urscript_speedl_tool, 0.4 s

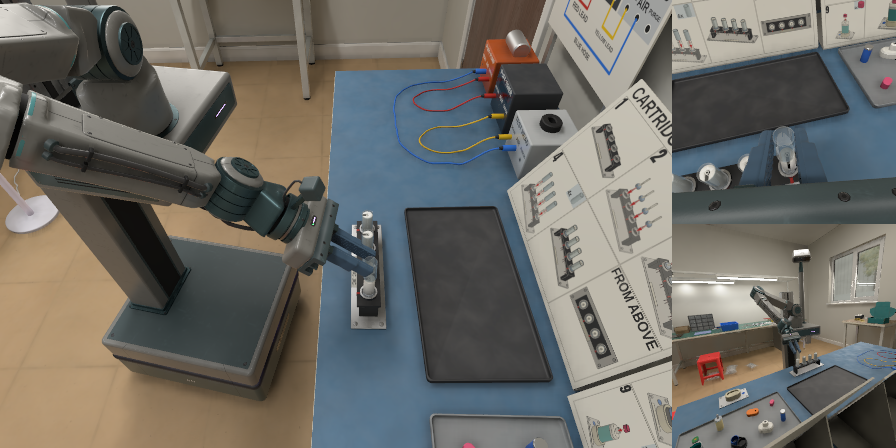R 24 520 372, 80 58 -14, -17 0 -99, 20. Base. Camera 652, -3 76 65, 100 4 0

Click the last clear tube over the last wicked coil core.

speedl(in_tool([-0.012, 0.001, 0.008, 0.00, 0.00, 0.00]), a=5)
rq_move(255)
set_base([0.000, 0.000, 0.000])
